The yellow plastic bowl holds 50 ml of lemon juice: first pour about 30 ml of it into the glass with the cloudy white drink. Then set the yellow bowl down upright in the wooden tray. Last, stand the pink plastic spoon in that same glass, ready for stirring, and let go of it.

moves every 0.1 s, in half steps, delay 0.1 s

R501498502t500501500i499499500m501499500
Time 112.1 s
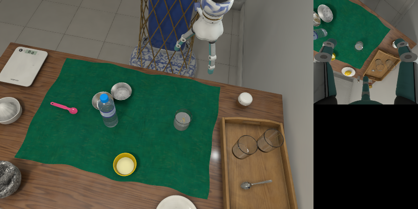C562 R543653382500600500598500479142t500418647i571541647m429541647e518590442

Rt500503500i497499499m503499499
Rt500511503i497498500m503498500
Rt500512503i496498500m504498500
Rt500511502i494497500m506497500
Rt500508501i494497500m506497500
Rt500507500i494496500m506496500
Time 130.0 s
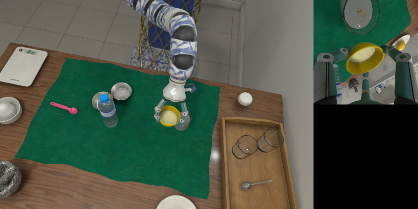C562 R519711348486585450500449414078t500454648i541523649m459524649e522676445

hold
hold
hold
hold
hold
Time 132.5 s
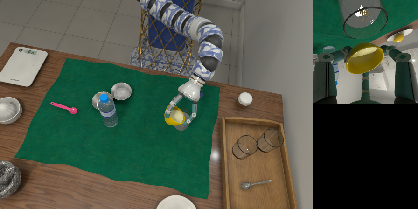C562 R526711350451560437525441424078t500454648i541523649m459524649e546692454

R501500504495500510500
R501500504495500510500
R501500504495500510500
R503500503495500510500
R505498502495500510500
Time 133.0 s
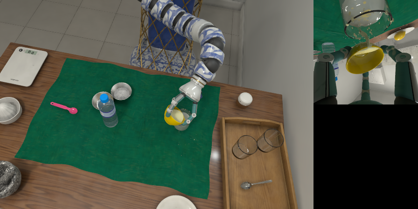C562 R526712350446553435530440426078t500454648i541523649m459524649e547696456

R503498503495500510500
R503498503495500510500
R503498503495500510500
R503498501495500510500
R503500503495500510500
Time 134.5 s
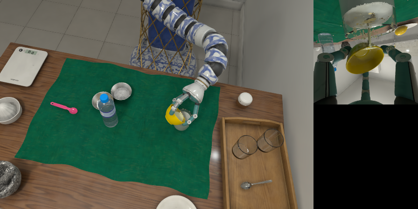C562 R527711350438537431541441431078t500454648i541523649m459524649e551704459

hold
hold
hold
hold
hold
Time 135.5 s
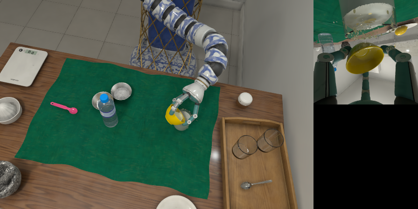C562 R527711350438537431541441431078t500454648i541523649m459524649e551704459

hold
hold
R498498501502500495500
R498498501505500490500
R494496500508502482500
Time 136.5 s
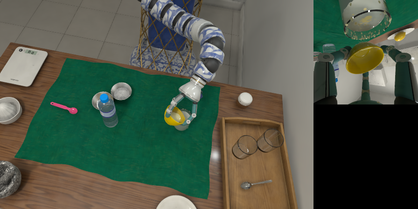C562 R525712350449559437526441424078t500454648i541523649m459524649e547695455

R481492494518500457500
R477492491516500458500
R472494489517500459500
R475492490517500461500
R481470496515498471500
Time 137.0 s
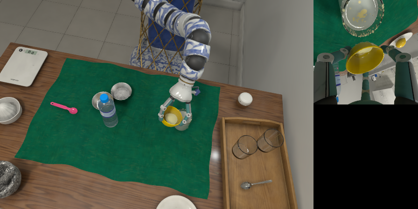C562 R521712348472580446507446416078t500454648i541523649m459524649e535683447

R491452510510498481500
R504462544505492490500
R514484576502488495500
R518508604503484497500
R519518617504482499500e567506609
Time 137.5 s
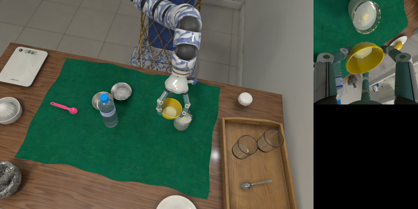C562 R521706356485585450506450414078t500454648i541523649m459524649e531676447

R525524621506478498500e566500618
R528530618506476498500e561500611
R542536610506472498500e558508598
R557542598506468498500e551516583
R574546581507462497500
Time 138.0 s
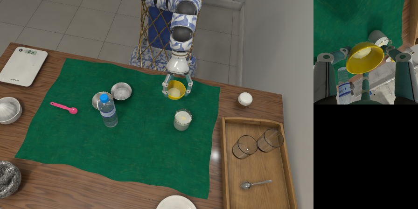C562 R528712381498587450520452415078t500454648i541523649m459524649e545677472

R586550564507460497500
R598546533507458497500
R602542504505460496500
R603536474505466496500
R600530454503470497500
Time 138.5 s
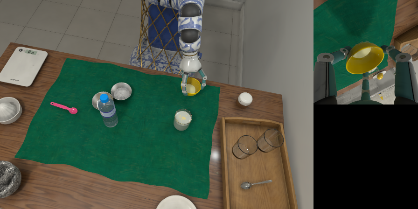C562 R549723390515589457545455423078t500454648i541523649m459524649e550682482

R589524447502476495500
R575522450502480495500
R555520464502486495500
R534522476
R515526490499496496500
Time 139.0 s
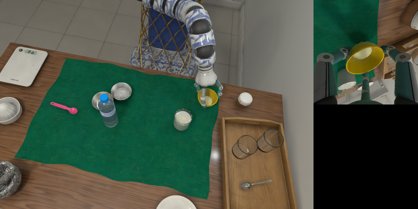C562 R567729380523590462556456429078t500454648i541523649m459524649e545686470

R507530497
R503530501
R500524500
R500516500
Re506538487
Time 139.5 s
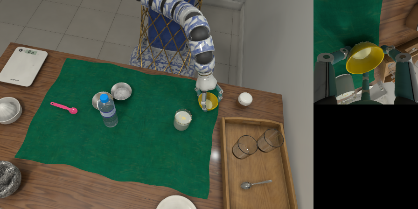C562 R568735379524589462556455430078t500454648i541523649m459524649e543690469

hold
hold
hold
R501498502
hold
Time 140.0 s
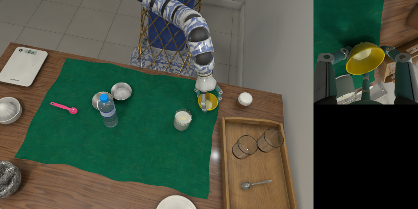C562 R568736379525589462556455430077t500455648i540523649m460524649e544695467

R501498502
hold
hold
hold
R501498502t500491500i511506500m489506500
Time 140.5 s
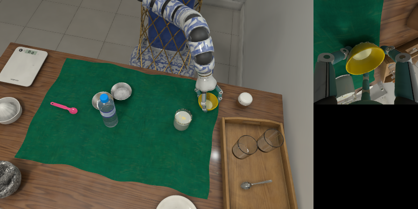C562 R568736379525589462556455430077t500455648i540523649m460524649e544695468

Rt500486499i514508499m486508499
Rt500483498
Rt500495500i507504499m493504499
Rt500502501i499500500m501499500
Rt500507501i496498500m504498500
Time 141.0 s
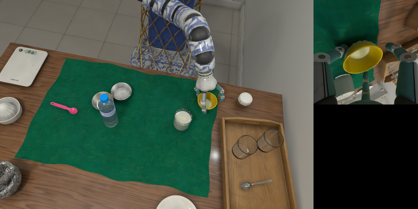C562 R568735379524589462556455430103t500445647i553530648m447531648e544694467

R501502502500500500500
hold
Rm501499500
hold
hold
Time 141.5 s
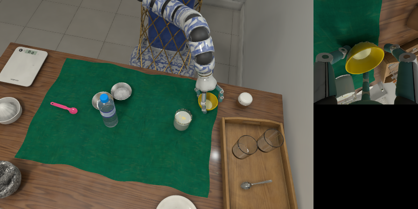C562 R568736379524589462556455430093t500452648i550528648m450529648e544694467

hold
R495490508
R489480517
R482466526
R480460533
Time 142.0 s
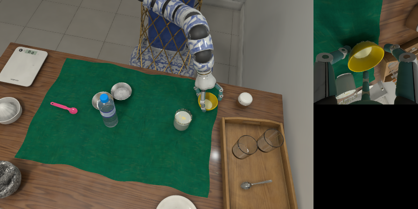C562 R567734381525589462556455430093t500452648i550528648m450529648e544694468

R476454537i500500499m500500499
R476452539500500500500
R480446531i501501499m499500499
R486442525
R493450515
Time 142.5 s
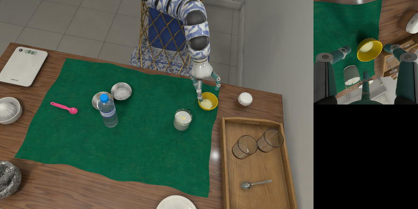C562 R562723388525589462556454431093t500452648i550529647m450529647e548689474

R496462506
R498478501
hold
R501494502
hold
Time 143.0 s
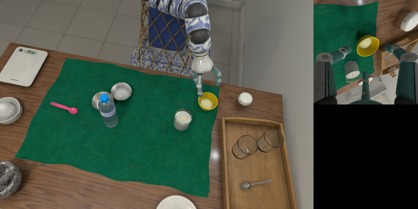C562 R561717389525589462556455430094t500452648i550529647m450529647e549685473

hold
hold
R501498502499496503500t500504499i497498500m504498500
R501498502497490508500t500511499i490494500m510495500
R499496503494484513500t500512499m510494500
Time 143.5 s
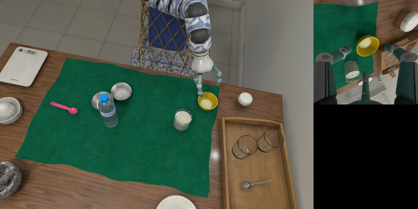C562 R561717389524589462557455431090t500454647i549528647m452528647e550685473

R498496501493480515500t500512500i490494500m510494500
R500494500492476518500t500512500i490494500m510494500
R500494500492474518500t500511500i490494500m510494500
R499494503490474519500t500506500i489494500m511494500
R499496503490474519500t500503500i489494500m511494500
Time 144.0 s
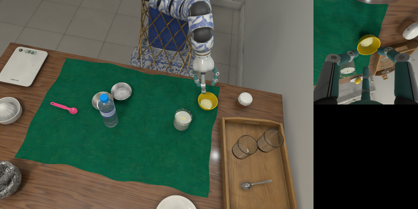C562 R561716389520590461573460445053t500473647i533519647m467519647e551685473

R501496502490474519500t500502499i498499499m502499499
R498496501492474518500t500510497i489494496m511494496
R499496503493474520500t500501500i495497500m505497500
R501496502491474521500t500508497i487493496m513493496
R501496502490476519500t500495502i500500502m500500502
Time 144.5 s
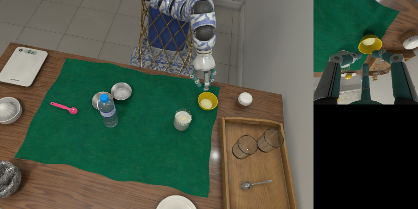C562 R560715389515590458588469464031t500479645i522512646m479512645e553687473

R498496501490476519500
R499496503492474518500t500494502i504502502
R499496503493474520500e517458540
R499496503491474521500
R499492503491474521500
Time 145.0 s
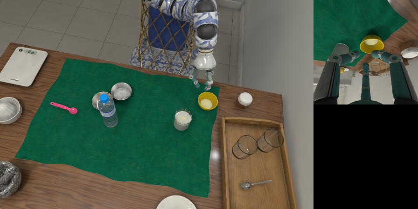C562 R560715389511589455597480483034t500475647i521512647m479512647e555688475

R498488501489472521500
R498492501490474519500
R498494501490474519500
R499494503490474519500
R499494503490474519500
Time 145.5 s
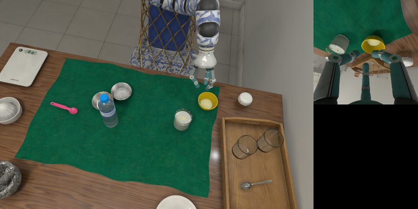C562 R559714389507587450600495506034t500475647i521512647m479512647e558684481

R498496501490474519500
R499496503490476519500
R499496503492476518500
R499496503492474518500
R499498503492474518500
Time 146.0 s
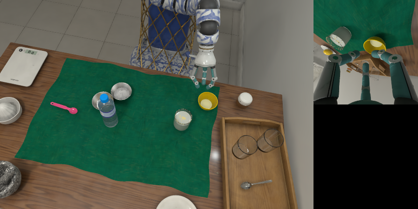C562 R559713388505584446596511525034t500475647i521512647m479512647e559686484

R499508503491478516500
R499518503492484514500
R501528502495490508500
R501532502
R501524504
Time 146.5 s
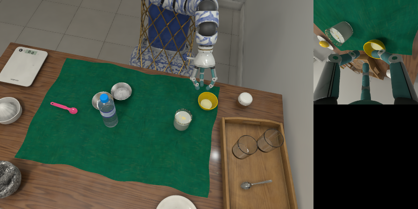C562 R559716388504581442590522538034t500475647i521512647m479512647e559690487

hold
R501500502
hold
hold
hold
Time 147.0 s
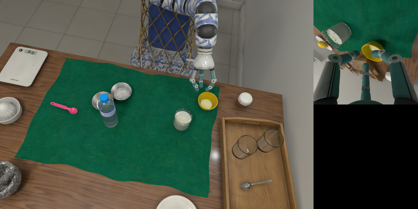C562 R558718388504581442590522538034t500475647i521512647m479512647e559692488

R497514503
R495528504
R494540502
R496544500501500502500e490522508
R497546499e490522508
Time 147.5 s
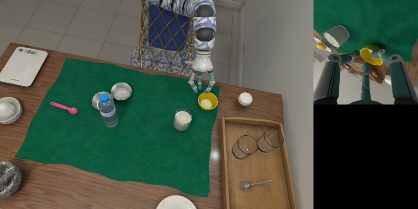C562 R558724389504581442590522538034t500475647i521512647m479512647e558695489

R499546498
R500540500
R499532498
R499518498
hold
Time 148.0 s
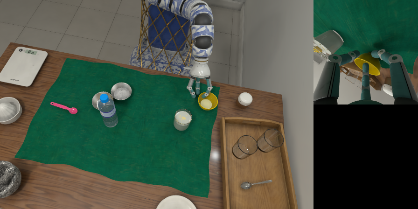C562 R557733388504582443590523538034t500475647i521512647m479512647e556700490

hold
hold
hold
Rt500505500i496498500m505497500
hold
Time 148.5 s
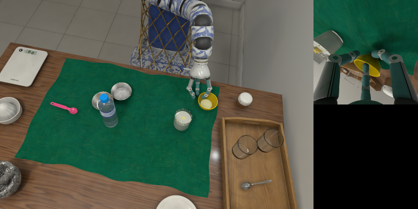C562 R557734388504582442590523538034t500475647i521512647m479512647e555701490

Rt500505500i496498500m505497500
Rt500505500i496497500m505497500
Rt500505500i496497500m505497500
Rt500505500i496497500m505497500
Rt500505500i495498500m506497499
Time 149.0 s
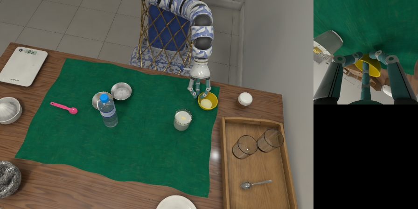C562 R557734388504582442590523538017t500484647i515509647m486508647e555700490

Rt500505500i495498500m506497499
Rt500505500i495498500m505497500
Rt500505500i495497500m504497500
Rt500501500i495497500m500500499
Rt500504498i496497498m505497497
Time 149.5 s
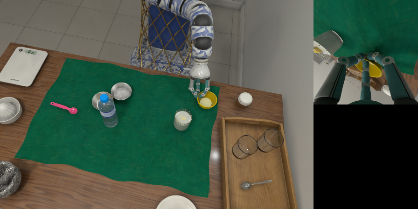C562 R557733388504582442590523538005t500490647i510506647m491505648e555700490

Rt500510494i489494492m514492491
Rt500516491i482491487m522487485
Rt500516490i481491486m523486483
Rt500515491i482492488
Ri484497491m521486485
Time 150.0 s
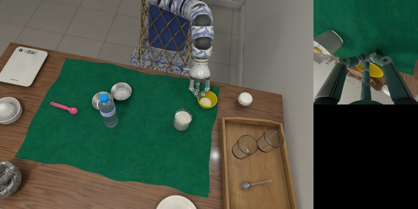C562 R557733388504582442590522538000t500494645i504499643m493505646e555700490

R501500502i486499492m520485484
Ri485495489
hold
hold
hold
